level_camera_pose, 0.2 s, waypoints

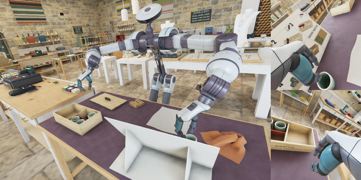R -467 407 1093, 0 100 0, -89 0 -46, 24, tips 21 36 153, 29 80 154, 6 80 154. L 198 472 533, -1 100 0, 96 1 28, 26, tips 21 -35 153, 30 -81 155, 6 -81 155. Base. Camera 1421, -4 39 92, 99 11 0
R383602523500600500411500454024t500500500i500500500m500500500 L550618383499600500596501528026t500500500i500500500m500500500 B500500500

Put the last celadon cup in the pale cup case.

R383602523499600500411500454024m500499500 Lm500501500
